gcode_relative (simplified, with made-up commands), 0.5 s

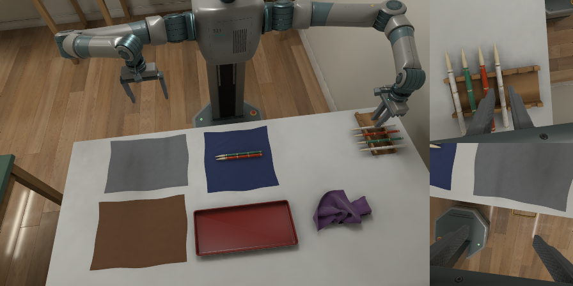R 363 -374 1073, 0 0 -100, 0 -100 0, 128. L 530 588 931, 0 -1 -100, -100 0 0, 26. Base. Camera 1136 -133 1934, -51 1 -86, 11 99 -6

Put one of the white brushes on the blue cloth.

T2 G91 G1 X-0.6 Y6.5 Z-27.0
